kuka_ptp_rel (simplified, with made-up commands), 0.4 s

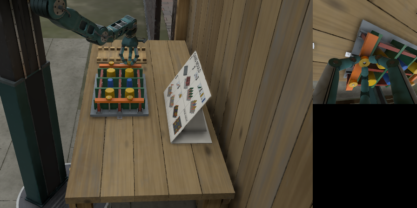R joints -84 45 47 13 -69 151, 132 536 108, 8 -23 -97, 35 -91 24, 24, tips 0 -21 151, 17 10 151, -17 10 151. Torso joints 758. Base. Camera 973 -993 1054, -32 75 -58, 90 42 5

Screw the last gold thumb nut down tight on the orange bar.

PTP_REL {A1 0.06, A2 0.36, A3 -0.75, A4 0.08, A5 0.33, A6 -0.15}
GRIP(9.6)
SET_thumb({thumb_x 0.0, thumb_y -2.9, thumb_z 2.0})
SET_index({index_x 4.0, index_y 3.0, index_z 3.0})
SET_middle({middle_x -4.2, middle_y 2.1, middle_z 2.1})
